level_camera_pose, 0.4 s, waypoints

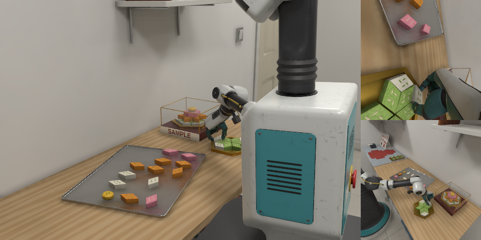R 145 579 1502, 20 88 43, -98 20 5, 17, tips 15 25 125, 15 69 126, 6 44 66, -10 41 59, -21 41 53. Base. Camera 610, -1 32 95, 100 2 0
R536645626520588543402520505017t500500500i500500500m500500500r500500500l500500500 B500500500

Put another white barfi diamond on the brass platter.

R536642626520588543402520505024t499494500i500506500r499500501l501500501
